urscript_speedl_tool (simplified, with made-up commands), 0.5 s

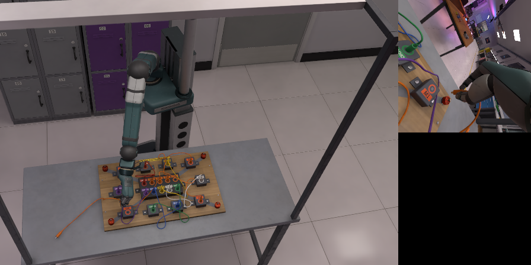R -177 1719 977, -32 91 -26, 30 -16 -94, 2, tips 15 33 125, 16 56 125, 7 45 65. Base. Camera 1846, 8 77 63, 100 -10 0

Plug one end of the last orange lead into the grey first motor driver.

speedl(in_tool([0.077, -0.012, 0.053, -0.02, -0.07, -0.19]), a=5)
rq_move(255)
set_thumb([0.000, 0.000, 0.000])
set_index([0.000, 0.000, 0.000])
set_middle([0.000, 0.000, 0.000])
set_base([0.000, 0.000, 0.000])
